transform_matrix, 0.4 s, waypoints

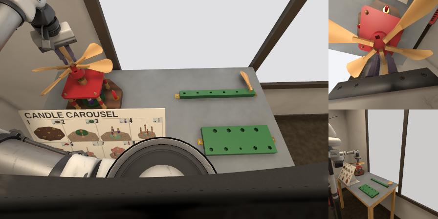R 704 337 240, 4 5 -100, -50 87 2, 20. Base. Head -2 60. Camera 237 -2 656, 50 -2 -87, -3 -100 0
matrix: -0.866 -0.498 0.041 0.704 -0.496 0.867 0.046 0.337 -0.058 0.019 -0.998 0.240; gripper: 0.020
base: 0.000 0.000 0.000
head: -0.033 1.047

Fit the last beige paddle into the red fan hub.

matrix: -0.870 -0.491 0.041 0.711 -0.489 0.871 0.044 0.296 -0.058 0.018 -0.998 0.281
